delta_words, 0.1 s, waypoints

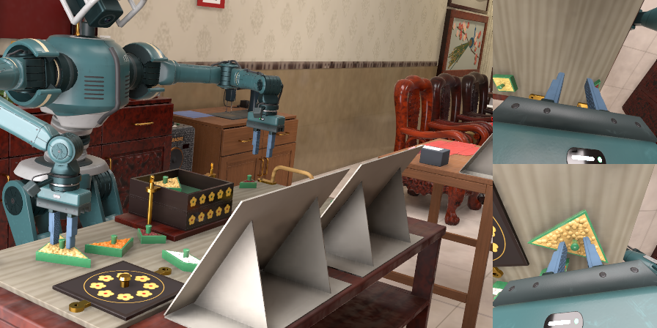R -359 517 1376, 0 100 0, -92 0 39, 32. L 88 404 2006, -1 100 0, -83 -1 56, 40. Base. Camera 1406, 2 22 98, 100 -9 0

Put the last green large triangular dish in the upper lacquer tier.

R right 0 tipaway 0 close 32 L right 1 down 1 tipaway 0 B500500500
